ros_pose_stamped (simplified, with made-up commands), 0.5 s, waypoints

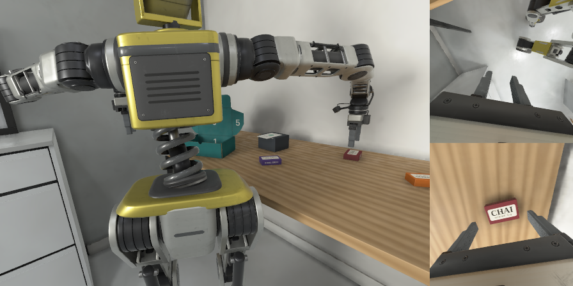R 273 -717 77, 0 0 -100, 64 -77 0, 108. L 287 201 202, -1 0 -100, -100 0 1, 40. Base. Camera -497 -24 326, 96 -11 -25, -13 -99 -6
right_pose: {position: {x: 0.2728, y: -0.7167, z: 0.0765}, orientation: {x: -0.940, y: -0.340, z: -0.002, w: 0.001}}
right_gripper: {position: 0.1077}
left_pose: {position: {x: 0.2874, y: 0.2007, z: 0.2021}, orientation: {x: 0.708, y: -0.706, z: -0.001, w: 0.003}}
left_gripper: {position: 0.0401}
base: {forward: 0.0000, left: 0.0000, turn_left: 0.000}

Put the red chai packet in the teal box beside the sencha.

right_pose: {position: {x: 0.2732, y: -0.7165, z: 0.0166}, orientation: {x: -0.940, y: -0.340, z: -0.002, w: 0.001}}
